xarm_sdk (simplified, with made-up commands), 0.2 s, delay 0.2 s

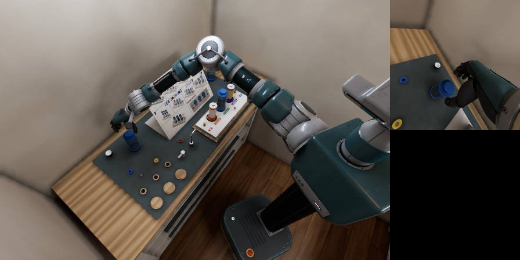R 568 -558 181, 1 0 -100, 86 -50 1, 70, tips 15 5 124, 21 89 125, 4 89 125, -13 89 122, -27 90 109. Base. Camera 480 54 954, -22 -52 -82, -92 39 0
arm.set_servo_cartesian([568.0, -558.3, 181.2, 179.7, -0.3, 59.8])
arm.set_gripper_position(617)
arm.move_thumb(14.5, 4.6, 124.0)
arm.move_index(21.4, 89.1, 125.5)
arm.move_middle(4.1, 89.3, 125.0)
arm.move_ring(-13.0, 89.1, 121.5)
arm.move_little(-27.3, 89.9, 108.9)
base.move(0.0, 0.0, 0.0)

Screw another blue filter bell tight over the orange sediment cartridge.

arm.set_servo_cartesian([567.7, -557.9, 173.3, 179.7, -0.3, 59.8])
arm.set_gripper_position(620)
arm.move_thumb(14.5, 4.3, 124.0)
arm.move_index(21.3, 89.3, 125.5)
arm.move_middle(4.1, 89.5, 125.0)
arm.move_ring(-13.0, 89.3, 121.6)
arm.move_little(-27.1, 91.8, 108.3)
